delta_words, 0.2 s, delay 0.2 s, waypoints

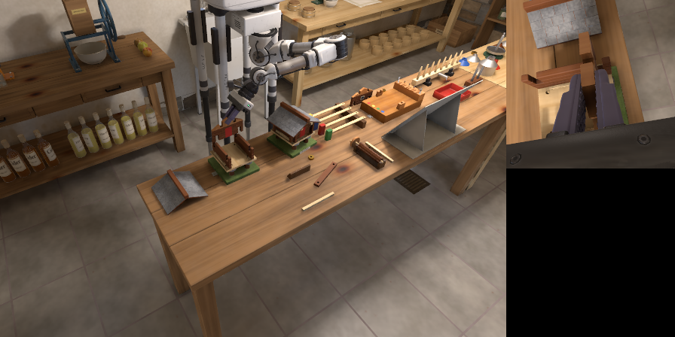R -109 829 1159, -59 71 -38, -54 0 84, 11. Base. Camera 1873, 0 69 72, 100 0 0

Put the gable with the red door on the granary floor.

R left 8 down 26 tipaway 0 close 11 B500500500
